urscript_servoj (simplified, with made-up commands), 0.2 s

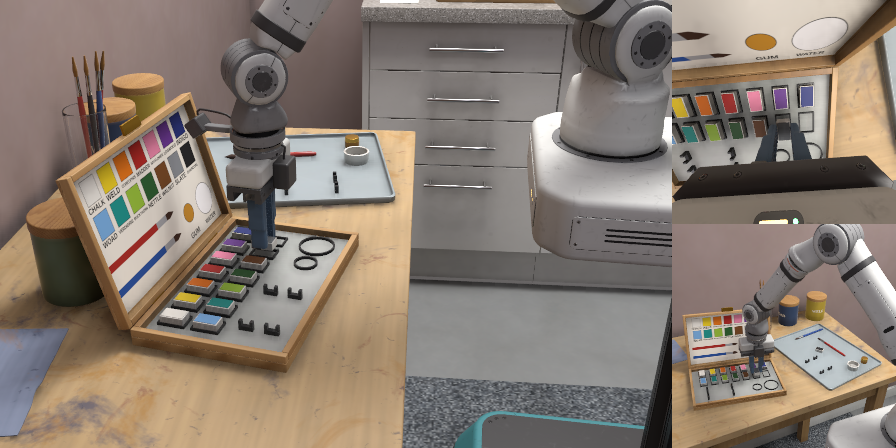R joints -29 40 103 0 36 37, 527 263 43, 0 0 -100, -12 -99 0, 18. Torso joints 541. Base. Camera 256 1203 562, 16 -87 -46, -98 -18 -1
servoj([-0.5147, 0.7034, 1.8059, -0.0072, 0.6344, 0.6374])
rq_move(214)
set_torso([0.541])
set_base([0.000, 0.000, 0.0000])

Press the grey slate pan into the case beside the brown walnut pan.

servoj([-0.5133, 0.7224, 1.8044, -0.0076, 0.6158, 0.6361])
rq_move(255)
